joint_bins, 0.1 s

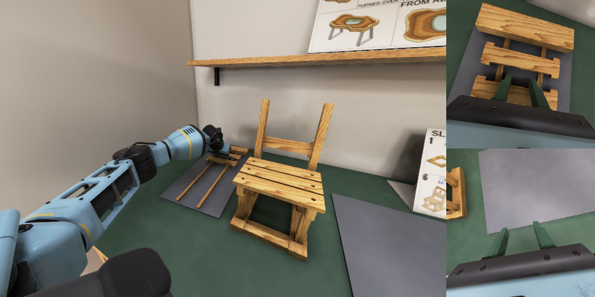R joints 104 57 -50 139 -108 96 57, 456 -214 150, 55 16 -82, 27 -96 -1, 52. L joints 112 52 -77 57 -113 59 28, 721 546 37, 54 19 -82, 34 -94 1, 37. Torso joints 344. Base. Head 43 26. Camera 202 63 435, 66 61 -44, 68 -73 0

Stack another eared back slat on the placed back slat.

128 128 128 128 128 128 128 120 126 137 128 146 124 130 138 86 128 128 128 128 128 128
